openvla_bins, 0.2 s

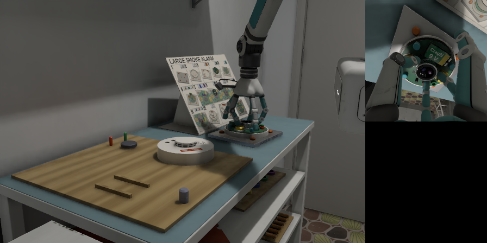R 220 -2 1161, 0 97 24, 91 -10 41, 53, tips 0 -34 147, 90 -29 145, 20 27 145, -20 28 146, -90 -29 145. Base. Camera 326, 0 -97 -23

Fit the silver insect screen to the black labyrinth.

128 124 127 128 128 128 91 128 128 128 128 128 128 129 129 128 128 128 128 128 128 128 128 128 128
